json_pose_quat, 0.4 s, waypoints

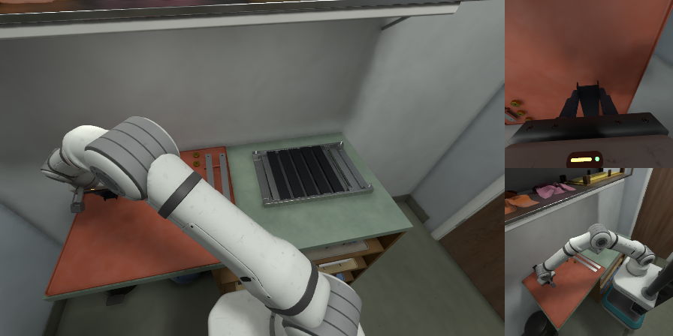R 542 518 913, 35 1 -94, 0 100 1, 37. Base. Camera 2 135 1519, 67 -13 -73, -19 -98 0
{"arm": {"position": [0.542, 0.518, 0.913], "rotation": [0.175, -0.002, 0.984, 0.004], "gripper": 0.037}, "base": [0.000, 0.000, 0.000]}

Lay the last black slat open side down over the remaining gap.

{"arm": {"position": [0.527, 0.362, 0.913], "rotation": [0.170, 0.002, 0.986, 0.001], "gripper": 0.028}}
